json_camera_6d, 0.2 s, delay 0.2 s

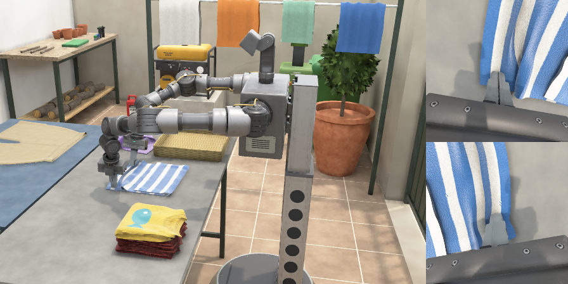R -384 102 2175, -15 99 8, -97 -16 15, 0. L -428 183 1969, -3 85 53, 98 12 -13, 0. Base. Camera 923, 1 -93 -37
{"right": {"position": [-0.384, 0.102, 2.175], "rotation": [-0.165, 0.054, -0.985, -0.975, -0.160, 0.155], "gripper": 0.000}, "left": {"position": [-0.428, 0.183, 1.969], "rotation": [0.170, -0.515, 0.840, 0.985, 0.118, -0.126], "gripper": 0.000}, "base": [0.000, 0.000, 0.000]}

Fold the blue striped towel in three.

{"right": {"position": [-0.389, 0.084, 2.179], "rotation": [-0.173, 0.155, -0.973, -0.982, -0.098, 0.159], "gripper": 0.031}, "left": {"position": [-0.436, 0.169, 1.963], "rotation": [0.173, -0.467, 0.867, 0.985, 0.077, -0.155], "gripper": 0.028}, "base": [0.000, 0.000, 0.000]}
